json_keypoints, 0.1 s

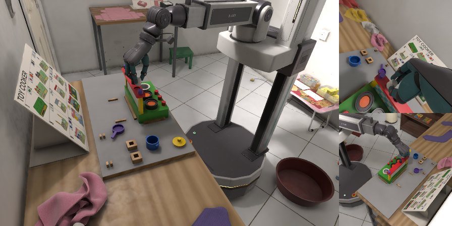R 705 32 1037, -1 1 -100, 100 9 0, 14, tips 15 33 121, 23 63 123, 6 61 123, -8 28 64, -17 31 57. Base. Camera 1080 712 1473, -49 -62 -61, -81 59 4
{"arm": {"points": [705.9, 30.9, 1157.2, 688.2, 30.6, 1037.3, 722.2, 33.5, 1037.1], "thumb": [15.4, 33.1, 121.3], "index": [23.5, 63.3, 122.9], "middle": [6.2, 61.0, 122.7], "ring": [-7.7, 28.3, 64.2], "little": [-17.0, 30.5, 56.7]}, "base": [0.0, 0.0, 0.000]}

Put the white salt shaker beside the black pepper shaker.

{"arm": {"points": [710.5, 27.2, 1147.8, 700.6, 26.4, 1027.8, 720.6, 27.5, 1027.8], "thumb": [16.4, 47.1, 116.1], "index": [22.5, 55.6, 120.9], "middle": [5.9, 53.5, 119.5], "ring": [-7.9, 28.4, 63.1], "little": [-16.1, 30.5, 58.2]}}
